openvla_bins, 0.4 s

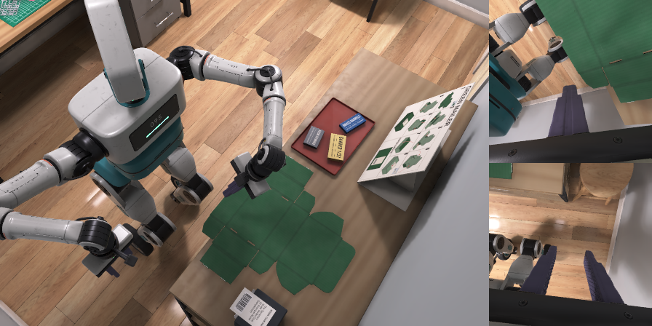R -346 289 1176, -2 48 88, -62 68 -39, 47. L -52 94 1324, -49 41 77, 50 85 -14, 0. Base. Camera 1348, 2 -48 -88

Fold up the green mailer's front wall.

128 128 128 128 128 128 87 151 135 135 153 58 63 0 128 128 128
